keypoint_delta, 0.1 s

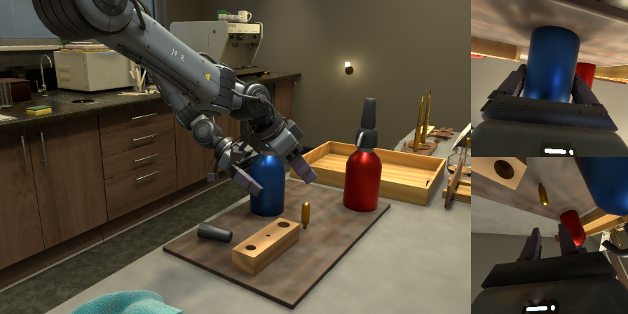R 150 282 815, 61 76 22, -24 -9 97, 36. L 78 350 924, 72 48 -50, 57 0 82, 86. Base. Camera 432, 0 29 96, 100 0 0

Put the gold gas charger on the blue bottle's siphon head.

R483539491525474518510482513 L500500500497498493506499506 B500500500
